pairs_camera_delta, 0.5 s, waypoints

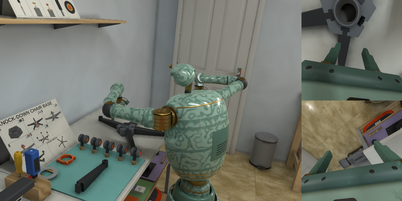R 356 32 1929, -7 94 33, -69 20 -70, 110. L -239 119 1739, -7 94 33, -67 20 -71, 56. Base. Camera 791, 7 -94 -32

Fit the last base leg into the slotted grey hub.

R: position x=+0 y=+0 z=-1 rotation rx=+0.1 ry=+0.0 rz=+0.0 | L: position x=-14 y=+16 z=-165 rotation rx=-2.0 ry=+16.5 rz=+5.4 | base forward=+0 left=+0 turn_left=+0.0
